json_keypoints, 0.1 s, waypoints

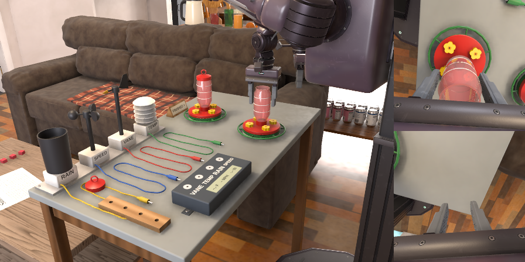R 365 -315 122, 0 0 -100, 54 -84 0, 38. L 365 -63 119, 0 0 -100, 95 30 0, 68. Base. Camera -325 987 577, 63 -66 -41, -73 -68 -4
{"right": {"points": [365.7, -314.6, 241.6, 349.7, -290.6, 121.6, 380.9, -339.0, 121.6]}, "left": {"points": [364.9, -63.7, 239.3, 406.7, -50.3, 119.3, 322.6, -76.5, 119.4]}, "base": [0.0, 0.0, 0.000]}

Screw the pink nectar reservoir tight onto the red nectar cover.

{"right": {"points": [365.6, -314.4, 241.7, 349.8, -289.9, 121.8, 381.0, -338.3, 121.6]}, "left": {"points": [365.9, -64.0, 239.3, 397.2, -33.4, 119.2, 333.6, -94.3, 119.4]}, "base": [0.7, -0.4, 0.000]}
